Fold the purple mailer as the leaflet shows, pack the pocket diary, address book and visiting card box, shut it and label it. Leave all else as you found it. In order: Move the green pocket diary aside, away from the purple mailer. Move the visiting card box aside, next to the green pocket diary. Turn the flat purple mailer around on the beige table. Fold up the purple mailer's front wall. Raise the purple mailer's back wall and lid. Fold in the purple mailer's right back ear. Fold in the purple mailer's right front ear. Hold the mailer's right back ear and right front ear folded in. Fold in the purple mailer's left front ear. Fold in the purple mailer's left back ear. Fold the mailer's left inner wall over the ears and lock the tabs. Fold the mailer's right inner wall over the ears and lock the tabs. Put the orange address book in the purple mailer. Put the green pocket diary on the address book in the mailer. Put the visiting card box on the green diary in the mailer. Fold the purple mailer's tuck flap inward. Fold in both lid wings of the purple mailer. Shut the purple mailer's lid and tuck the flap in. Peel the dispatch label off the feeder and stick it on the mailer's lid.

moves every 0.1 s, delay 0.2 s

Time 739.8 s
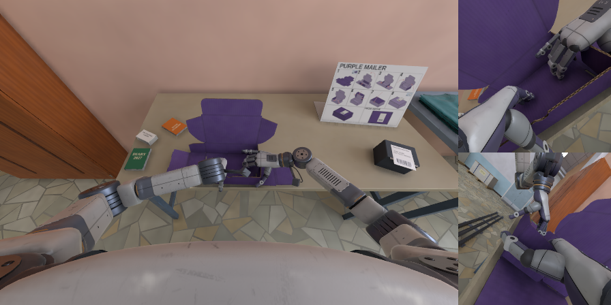C554 R522655343452587512413452508019t604548573i521583625m505582624r487577622l463623586e605610270 L488649331499600490494490401096t515512623i521396625m504393625r488394621l472397603e406609292 E500554

Rt500502498i501500500l498503495 Lt500499500
L500507497
Rt501502497i499500500m500500501l491499501 L500498495
Ri499500500l490501497 L500485492e500495506
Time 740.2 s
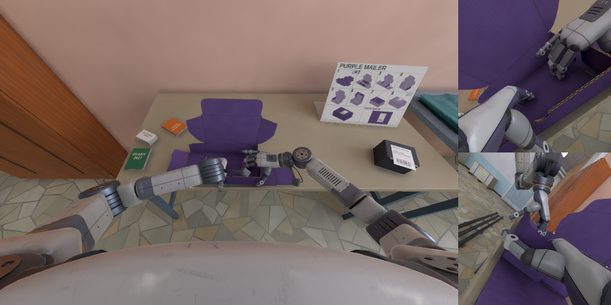C554 R522655343452587511413451508017t605550571i522583625m504582625r487577622l465626582e605610270 L488649331499600490494490401096t515511623i521396625m504393625r488394621l472397603e406609292 E500554

Rm501500501l490501496 L500467492t500501500e502490512
Rm500499502l491501495 L498452494m500496499e503487516
Ri500499500m500497502l496502495 L492451490499503500500m499493498e497486513
Rm500496502l503504495 L483457487499506500500m499493498
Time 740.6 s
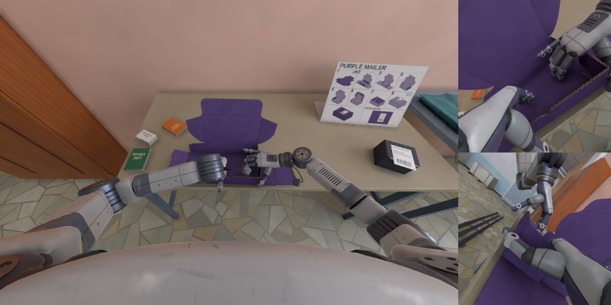C554 R522655343452587511413452508017t606552568i521583625m504583625r487577622l454625581e605610270 L488638327499599487494487401096t515512623i521396625m505401627r488394621l472397603e406607295 E500554

L469473486500511500500
L459487487500516500500
L453496489500518500500
L453498490500518500500
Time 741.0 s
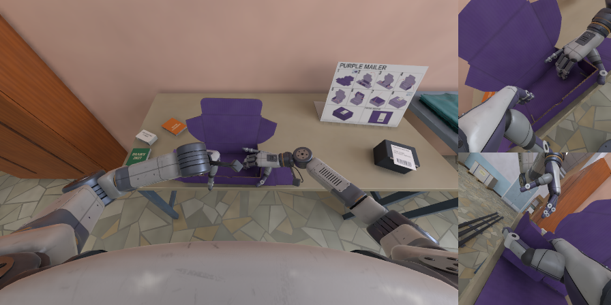C554 R522655343452587511413451508016t606552568i521583625m505583626r487577622l456629576e605610270 L477625321497599488481487403096t515512623i521396625m504394625r488394621l472397603e394600293 E500554

L453499492500518500500
L453500492500519499500
L453500492500519499500
L453500492500518499500
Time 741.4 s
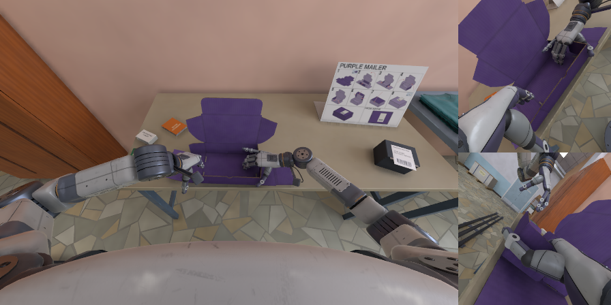C554 R522655343452587511413451508017t606551568i521583625m505583626r487577622l457629576e605610270 L458624317495599489457488411096t515512623i521396625m504394625r488394621l472397603e371586277 E500554

Rt502507488m499499499l504494509 L453499493500518500500
Rm499498499l506493511 L453500493500518500500
Rt502507489m499497498l507493510 L454501493500518500500
Rm499495499l506492509 L457501494500516499500
